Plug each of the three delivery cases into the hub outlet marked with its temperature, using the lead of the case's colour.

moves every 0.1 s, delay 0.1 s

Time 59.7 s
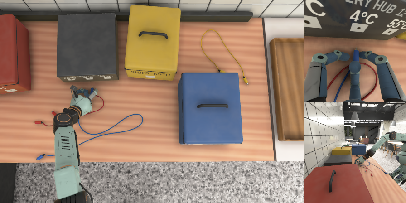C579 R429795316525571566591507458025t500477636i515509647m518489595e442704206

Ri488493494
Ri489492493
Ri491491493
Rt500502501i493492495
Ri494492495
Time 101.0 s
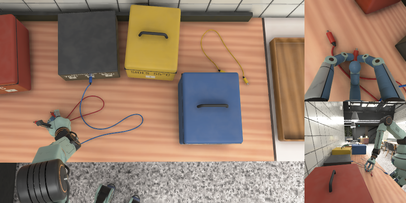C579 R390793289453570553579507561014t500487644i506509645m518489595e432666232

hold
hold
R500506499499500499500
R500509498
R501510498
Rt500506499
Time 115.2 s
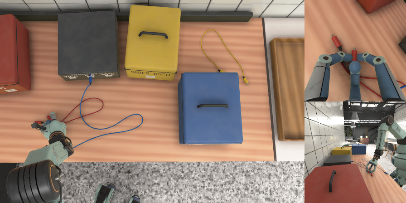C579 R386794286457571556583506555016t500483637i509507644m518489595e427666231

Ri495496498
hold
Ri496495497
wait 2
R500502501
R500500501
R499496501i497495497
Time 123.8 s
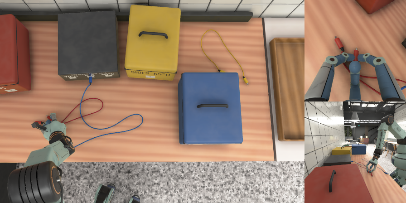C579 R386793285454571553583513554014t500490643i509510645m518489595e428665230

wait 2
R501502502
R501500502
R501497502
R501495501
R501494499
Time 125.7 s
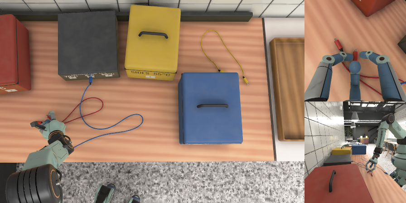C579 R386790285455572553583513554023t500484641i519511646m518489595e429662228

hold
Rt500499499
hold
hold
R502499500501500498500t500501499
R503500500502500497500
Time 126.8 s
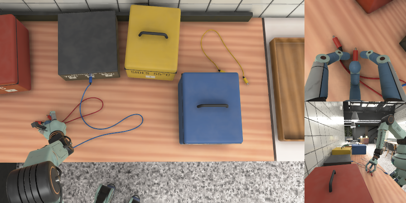C579 R386794285457572554584510554028t500477639i520511646m518489595e428665230

R500503500
Rt500501497
Rt500499498
R501502500t500498498
Rt500499498
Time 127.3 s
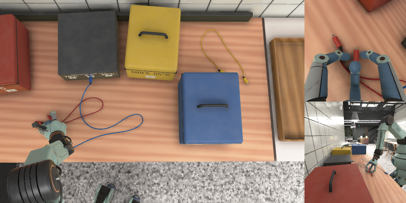C579 R386795285457572554584510554028t500477637i520511646m518489595e428666231

Rt500501497
Rt500504497
Rt500503500i493496501
Rt500501503i489494497
Rt500499504i488493496
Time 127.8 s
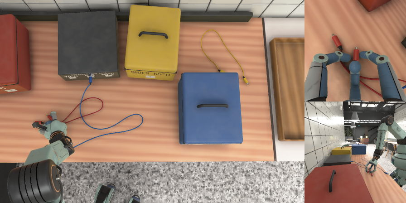C579 R387795285457572554584510554025t500479634i517510647m518489595e428666231

Ri486492492
Rt500499502i486493492
Rt500499500i485494491
Rt500500498i485496491
Rt500500497i485497491
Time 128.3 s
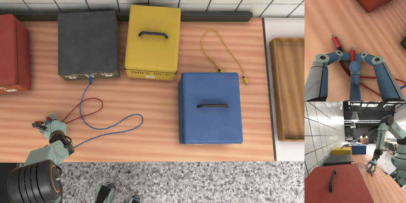C579 R387794286457572554584510554018t500477638i507502642m518489595e428666231

hold
Rt500502497
Rt500504496
Rt500506496
Rt500508497
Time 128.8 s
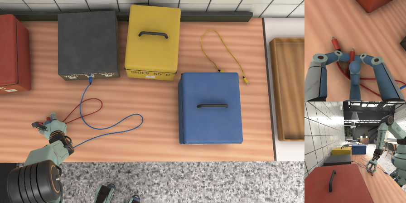C579 R386794286456572555584510554016t500478634i504502640m518489595e428666231

Rt500508498
Rt500508499
Rt500507500
Rt500505500i490496494
Rt500503500
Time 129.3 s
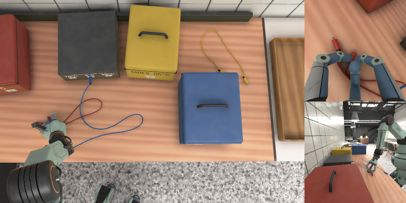C579 R386794286456572555583509554014t500481636i503504640m518489595e428666231

Rt500501499
Rt500499498
Rt500497498
R500504499499500500500t500496498
R500506499497500501500t500497498
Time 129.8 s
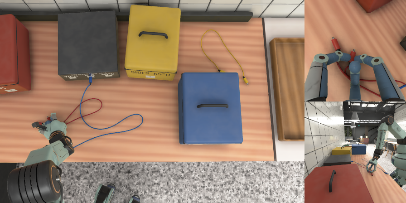C579 R387794286456572555584510554015t500478635i503503640m518489595e428666231

R500507499497500502500t500500498
Rt500501502
R499506497498500500500t500503503i492499496
Rt500505504
R499506498t500507503
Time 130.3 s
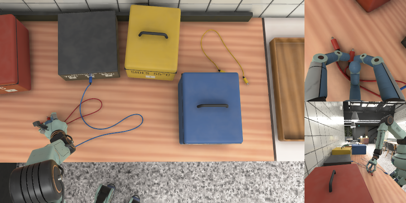C579 R387794286455572553584513554016t500478636i504502639m518489595e429666231

Rt500507501
Rt500506499
Rt500512501
Rt500510502
hold
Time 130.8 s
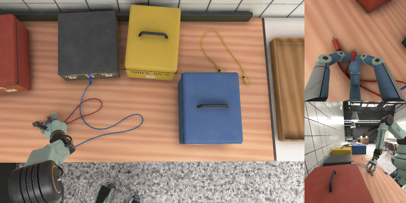C579 R386794285455572553583513554014t500482640i504505640m518489595e429666231

Rt500508500
Ri492495495
Ri492496495
Ri492496496
Ri492496496
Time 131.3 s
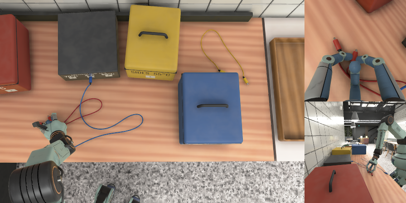C579 R386794285454572553583513554014t500484642i503507641m518489595e429665231

Ri493497496
hold
hold
hold
hold
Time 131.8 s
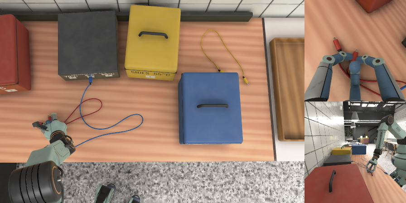C579 R386794285454572553583513554014t500484642i503508641m518489595e429665231

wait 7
R501506501
R500503501
R500500501
R501497501
R500493501t500505499i495496497
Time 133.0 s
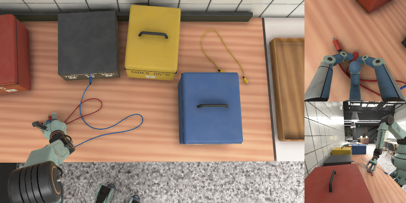C579 R386793285455572552583513554014t500486643i502510641m518489595e429665230

R500491500t500506500
R500494499t500507500i498496498
R500497500t500507500i499497499
Rt500507499
hold
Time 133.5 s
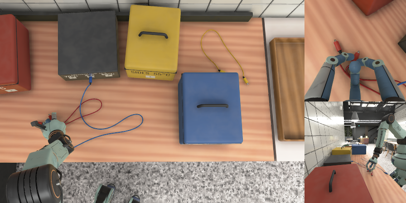C579 R387790285455573552583513554013t500489645i498512640m518489595e429662228

hold
hold
hold
R500505500
R500508500
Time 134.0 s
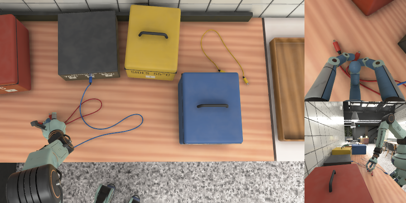C579 R387790285455573552583513554013t500490646i498514640m518489595e429662228

R500506500
hold
hold
Rt500490499i508504500
Rt500488501i513496501
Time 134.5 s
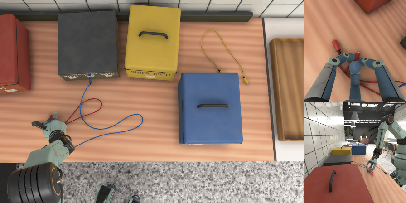C579 R387792285455573552583513554013t500490646i498514640m518489595e429664230

Rt500488501i515494502
Rt500488500i519498505
Rt500488499i511502505
Rt500492499i506503504
Rt500499498
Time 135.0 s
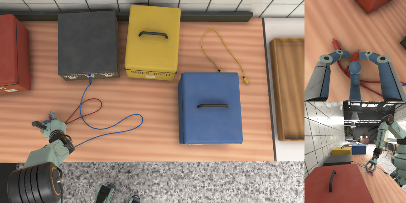C579 R387792285455573552583513554030t500473645i519510644m518489595e429664230

Rt500503498
Rt500504498
Rt500504497
Rt500504497
hold
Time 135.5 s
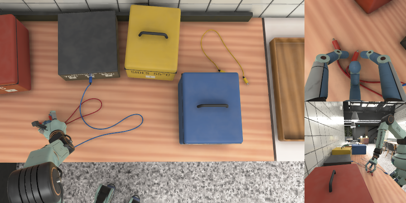C579 R387792285455573552583513554031t500474642i520512646m518489595e429664230

Rt500486501
Rt500501499
hold
hold
hold
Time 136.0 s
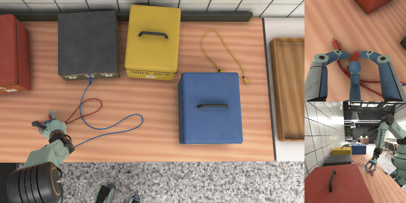C579 R387792285455573552583513554030t500475640i520512646m518489595e429664230

hold
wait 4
R501500500502503499500
R504501500503506498500
R503504499502504498500
R502507499
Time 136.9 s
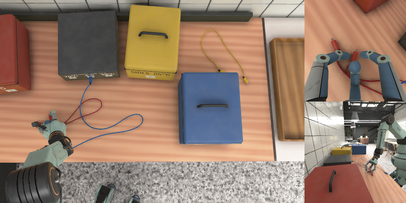C579 R387792285458572556586511550029t500477640i520512646m518489595e428664229

R500506500
R500504501
Rt500502497
Rt500500498
Rt500499498
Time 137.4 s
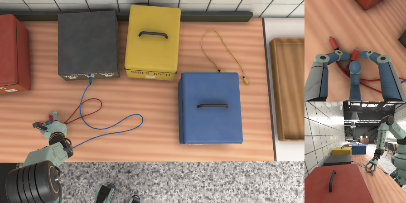C579 R388794285459572557586510549029t500477639i520512646m518489595e427666230

Rt500499498
Rt500501498i493496501
Rt500502500i492495500
Rt500503501i491495499
Rt500501502i489494496
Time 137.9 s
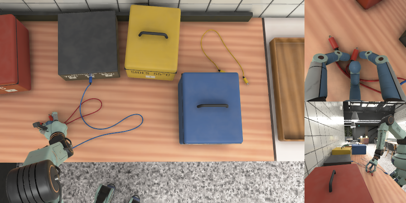C579 R388795285460572557586510549025t500478635i516509647m518489595e427666231

Ri488494495
hold
Rt500499501
Rt500499501
Rt500499501
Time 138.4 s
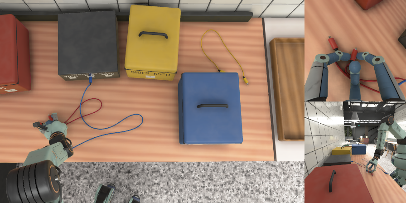C579 R388794286460572557586509549021t500478637i512505646m518489595e427666231

hold
Rt500501498
hold
Rt500501497
Rt500500501
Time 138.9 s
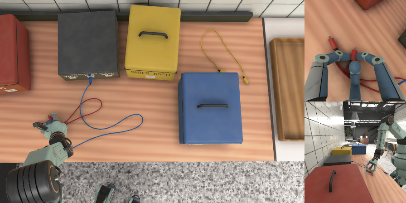C579 R388794286460572557586509549020t500478637i511505646m518489595e427666231

Rt500499502
hold
Rt500499502
R500503499498500501500
R500505499497500502500
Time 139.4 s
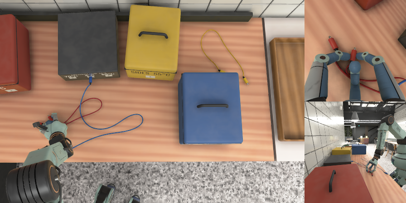C579 R388794286460572557586509549021t500478638i511505646m518489595e427666231

R500505499497500502500t500501498
Rt500500498
Rt500498498
Rt500499500
Rt500500501
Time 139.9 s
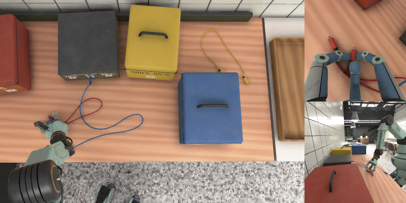C579 R388795286458572556586513549021t500478636i512504646m518489595e428666231

Rt500501502
Rt500511502
Rt500511502
Rt500512501
Rt500513499
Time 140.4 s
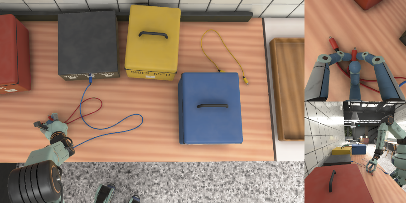C579 R388794285458572556586513549018t500482639i511505646m518489595e428666231

Rt500515496
Rt500517493
Rt500520489
Rt500520489
Rt500519489
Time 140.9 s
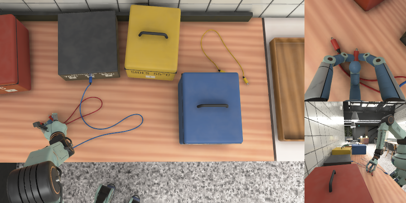C579 R387794285457572555586513549015t500490640i511511647m518489595e428665230

hold
Rt500513491
Rt500508494
Rt500502497
R501504501t500498498
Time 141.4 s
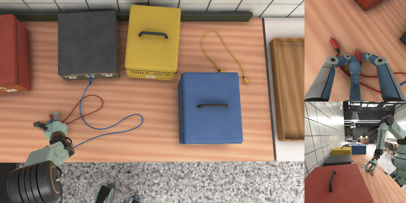C579 R388794285458572555586513549014t500496637i515515648m518489595e428665231

R501502500t500495499
R500499500t500495499
R499495500t500498498
R499492500t500504496
R500490500
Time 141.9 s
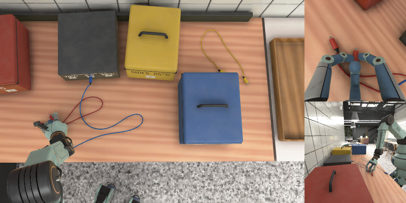C579 R388793285458572555586513549015t500487637i509509646m518489595e428665230

R500492500t500509501
R500496500t500505503i497498498
Rt500501504
Rt500498503
Rt500497502i497496498
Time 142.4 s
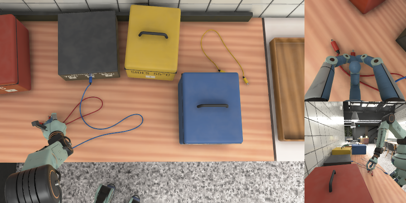C579 R388790285458572555586513549006t500494638i505505644m518489595e429662228

hold
R500500500t500490501i510504502
Rt500490501i510504502
Rt500490501i510504502
Rt500490501i510505502
hold
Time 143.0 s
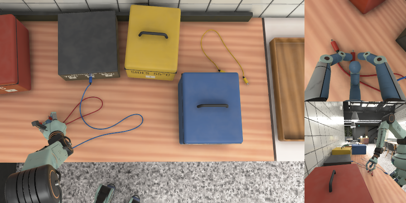C579 R388790285458572555586513549020t500482640i514508645m518489595e429662228

Rt500496500
hold
hold
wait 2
R501499498503499498500t500499500
R501498496506498496500
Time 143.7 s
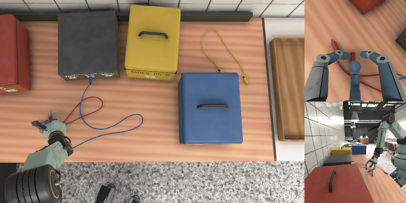C579 R388790285458572555586512549029t500477640i520512647m518489595e429662228

R501498496508498495500
R500499496508498495500
R499505498
R498511501
R499511502
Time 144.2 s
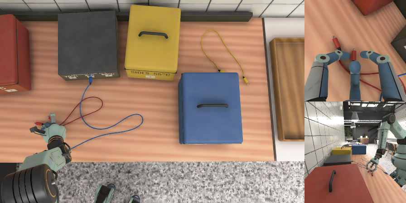C579 R388791284461569562585501553029t500476640i520512647m518489595e427663228

R499508501
R500505500
R500504500
Rt500503497
Rt500502496
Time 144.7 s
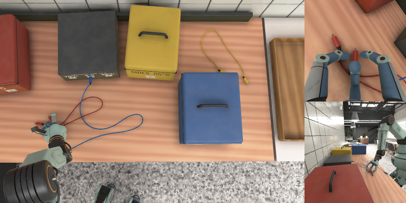C579 R388794284461568562585501553029t500476639i520512647m518489595e426666230

Rt500501497
Rt500500497
Rt500501496
Rt500502496
Rt500500502i490494500
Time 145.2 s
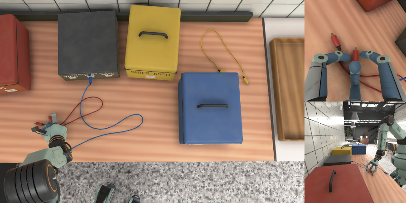C579 R388795284461569562585501552027t500479633i520512647m518489595e426667231

Rt500499505i487492497
Ri486492495
Rt500499503i486492493
hold
R500501500t500499500i487492493
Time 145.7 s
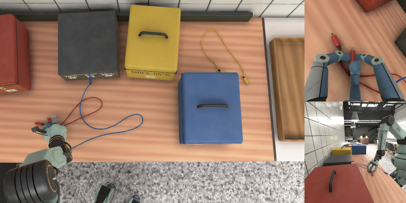C579 R388794284461568562585501553017t500478637i506504643m518489595e426666231

Rt500500498i486492492
Rt500501496i486492491
Ri484492489
Rt500504496i483492487
Rt500507495i483492486
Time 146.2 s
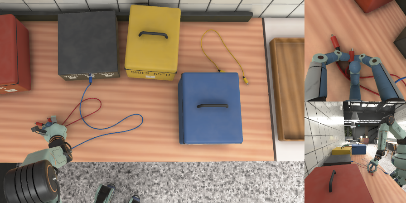C579 R388794285461568562585501552015t500477635i502501642m518489595e426666231

Rt500509495i483492486
Rt500510496i484492486
Rt500511497i485491486
Rt500511498i486490487
Rt500511498i487488487
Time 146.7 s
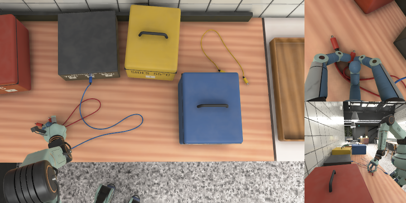C579 R388793284461568562585501553013t500480634i500502640m518489595e426666230

Rt500510498i488487488
R501505499498500500500t500508496i493486491
R501506499496500503500t500506496i494484491
R501507499495500504500t500503497i494484492
R500507499496500502500t500501497i494484492
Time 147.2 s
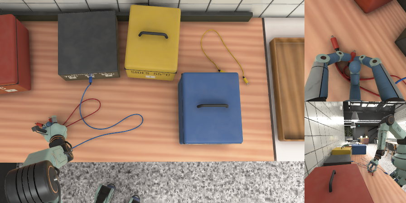C579 R388793284459569560585505552013t500480636i500502640m518489595e427666230

Rt500501497
R498506500499500500500t500502497
Rt500506496i493487492
Rt500510495i493487492
R500500500500500500500t500514494
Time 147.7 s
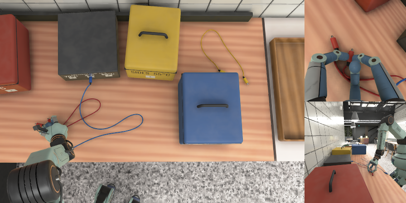C579 R388794284458569559585507552017t500475635i502497640m518489595e427666231

Rt500517493i493487492
R499501501t500519492i494486491
Rt500519492
Rt500519491i495484491
R500503500t500517492
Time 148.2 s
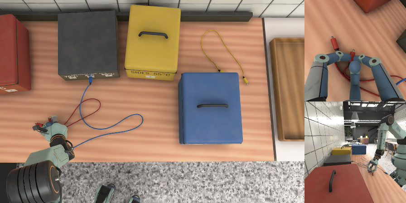C579 R388793284458569559585507552013t500480636i501501642m518489595e427666231

R500506500t500515493i494483491
R501509500499500499500t500512493
Rt500510495i494483492
Rt500507495
Rt500506496i493486493
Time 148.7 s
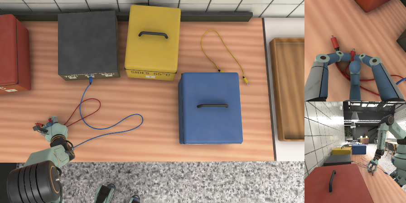C579 R388794284458569559585507552014t500479637i504501642m518489595e428666231

hold
hold
hold
Rt500509501
Rt500510503
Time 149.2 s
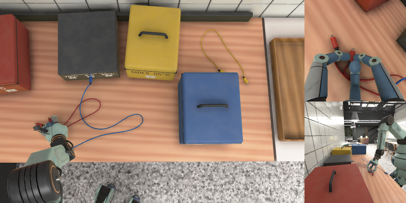C579 R388794284458569559585507552015t500478637i504500642m518489595e428666231

hold
Rt500510500
Ri492486492
R499508502i493486492
hold
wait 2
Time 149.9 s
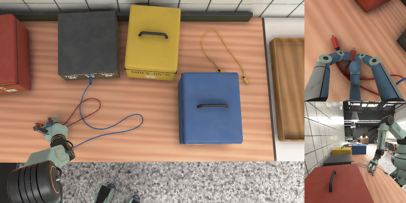C579 R388794284458569558585508552015t500479641i505501644m518489595e428666231

R499506502
R499503502
R499500502
R499497502
R499493502
R500490501t500509498
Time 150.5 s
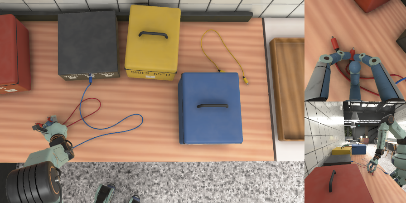C579 R388792284458570558585507552015t500480643i505499644m518489595e428665230

R500494499t500508500i494492495
Ri495492495
hold
hold
hold
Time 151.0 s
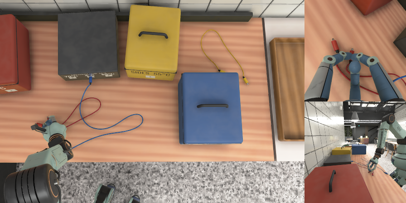C579 R388790284459570558585507552013t500483645i503494642m518489595e428662228

hold
Rt500489500i505511502
Ri503510501
Rt500489500i504510501
Rt500496499i508507502
Rt500499498i510506503
